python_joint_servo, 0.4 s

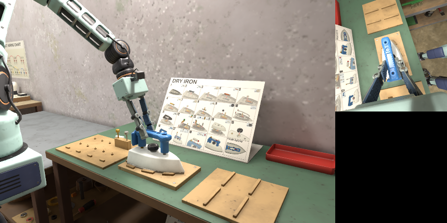R joints -51 32 -59 123 3 37 82, 426 -110 966, 1 -42 -91, -100 -4 0, 26. Torso joints 368. Base. Camera -101 -629 1204, 75 62 -23, 63 -78 -2
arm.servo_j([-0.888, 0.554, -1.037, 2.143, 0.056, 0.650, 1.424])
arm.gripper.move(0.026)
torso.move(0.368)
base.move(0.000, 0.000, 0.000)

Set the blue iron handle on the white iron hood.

arm.servo_j([-0.882, 0.563, -1.027, 2.149, 0.063, 0.637, 1.425])
arm.gripper.move(0.000)
